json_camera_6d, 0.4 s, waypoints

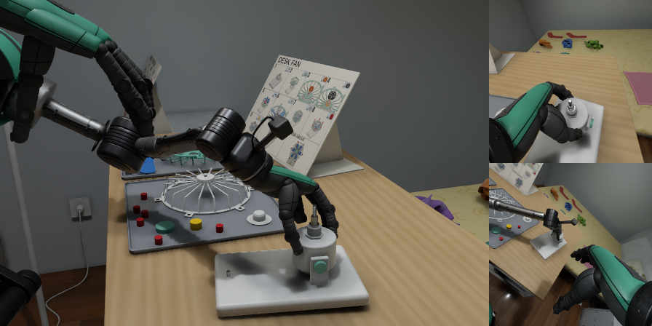R -166 -39 463, 0 94 35, 92 -14 37, 96, tips 15 -12 123, 21 106 124, 4 106 125, -13 107 122, -28 104 102. L 109 119 712, 31 95 -9, -72 17 -67, 62, tips 13 -8 124, 24 -84 125, 6 -86 125, -10 -43 56, -22 -42 50. Base. Camera 442, -1 -94 -34
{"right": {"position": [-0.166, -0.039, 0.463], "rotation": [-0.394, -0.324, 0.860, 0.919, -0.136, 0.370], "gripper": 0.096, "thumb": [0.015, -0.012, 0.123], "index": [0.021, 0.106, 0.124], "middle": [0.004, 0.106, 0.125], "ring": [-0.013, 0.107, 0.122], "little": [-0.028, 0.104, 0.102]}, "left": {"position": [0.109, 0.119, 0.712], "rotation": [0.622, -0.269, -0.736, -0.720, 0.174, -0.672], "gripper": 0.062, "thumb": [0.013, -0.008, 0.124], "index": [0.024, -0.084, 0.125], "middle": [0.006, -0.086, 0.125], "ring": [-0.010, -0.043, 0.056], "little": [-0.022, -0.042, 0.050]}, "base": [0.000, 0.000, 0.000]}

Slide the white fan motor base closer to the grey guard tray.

{"right": {"position": [-0.168, -0.040, 0.463], "rotation": [-0.394, -0.323, 0.860, 0.919, -0.137, 0.370], "gripper": 0.096, "thumb": [0.015, -0.012, 0.123], "index": [0.021, 0.106, 0.124], "middle": [0.004, 0.106, 0.125], "ring": [-0.013, 0.107, 0.122], "little": [-0.028, 0.104, 0.102]}, "left": {"position": [0.039, 0.111, 0.719], "rotation": [0.673, -0.289, -0.681, -0.657, 0.191, -0.729], "gripper": 0.047, "thumb": [0.020, -0.042, 0.118], "index": [0.023, -0.066, 0.124], "middle": [0.006, -0.067, 0.121], "ring": [-0.011, -0.043, 0.056], "little": [-0.022, -0.042, 0.050]}, "base": [0.000, 0.000, 0.000]}
